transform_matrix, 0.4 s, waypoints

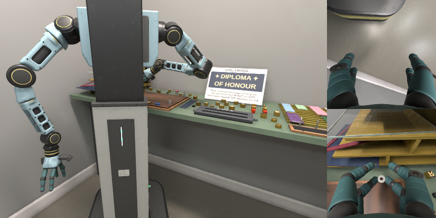R 487 -77 914, 51 67 -55, 80 -60 0, 28, tips 18 -22 131, 19 22 131, -19 14 132, -19 -14 131. L -41 358 480, -19 0 -98, -98 0 19, 112, tips 19 66 131, 19 -66 131, -19 -66 131, -19 66 131. Base. Camera -804 -84 1074, 95 -13 -29, -13 -99 2
right matrix: 0.327 0.798 0.506 0.487 0.439 -0.603 0.666 -0.077 0.837 0.004 -0.548 0.914; gripper: 0.028; thumb: 0.018 -0.022 0.131; index: 0.019 0.022 0.131; middle: -0.019 0.014 0.132; ring: -0.019 -0.014 0.131
left matrix: 0.002 -0.982 -0.187 -0.041 -1.000 -0.002 0.000 0.358 -0.001 0.187 -0.982 0.480; gripper: 0.112; thumb: 0.019 0.066 0.131; index: 0.019 -0.066 0.131; middle: -0.019 -0.066 0.131; ring: -0.019 0.066 0.131
base: 0.000 0.000 0.000

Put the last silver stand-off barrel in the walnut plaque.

right matrix: 0.071 0.992 0.108 0.339 0.543 -0.129 0.830 0.030 0.837 0.000 -0.548 0.911; thumb: 0.019 -0.022 0.131; middle: -0.019 0.007 0.129; ring: -0.019 -0.008 0.129
left matrix: 0.002 -0.982 -0.186 -0.041 -1.000 -0.002 0.001 0.358 -0.001 0.186 -0.982 0.480
